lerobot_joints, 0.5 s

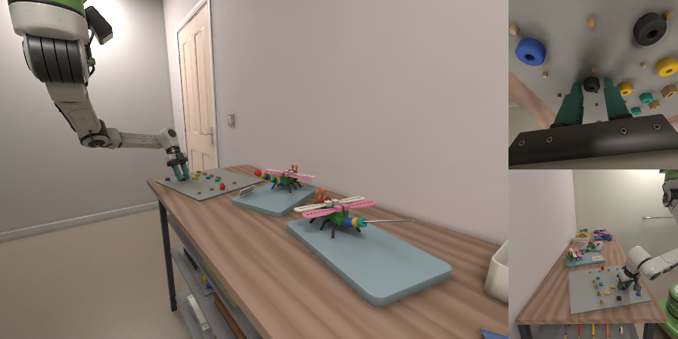R joints -73 56 82 64 -84 -86 101, 785 210 28, 1 -47 -88, 100 3 0, 33. Torso joints 517. Base. Camera 158 -769 325, 75 62 -23, 64 -77 -1
{"j1.pos": -73.1, "j2.pos": 56.3, "j3.pos": 82.4, "j4.pos": 63.7, "j5.pos": -84.1, "j6.pos": -86.1, "j7.pos": 100.7, "grip.pos": 35, "t1.pos": 517.1, "forward.pos": 0.0, "left.pos": 0.0, "turn_left.pos": 0.0}

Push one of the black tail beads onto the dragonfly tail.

{"j1.pos": -73.2, "j2.pos": 56.2, "j3.pos": 82.4, "j4.pos": 63.9, "j5.pos": -84.1, "j6.pos": -86.2, "j7.pos": 100.5, "grip.pos": 17, "t1.pos": 517.1, "forward.pos": 0.0, "left.pos": 0.0, "turn_left.pos": 0.0}
